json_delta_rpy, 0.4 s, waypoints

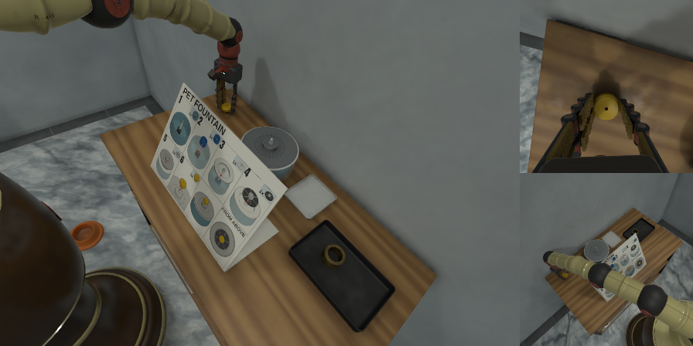R 857 -16 37, 0 0 -100, 0 -100 0, 42. Base. Camera 190 -510 687, 56 25 -79, 54 -83 12

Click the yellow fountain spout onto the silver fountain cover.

{"arm": {"position": {"x": 0.1, "y": -0.1, "z": -1.2}, "rotation": {"roll": 0.0, "pitch": 0.1, "yaw": 0.0}, "grip": 0.24}}
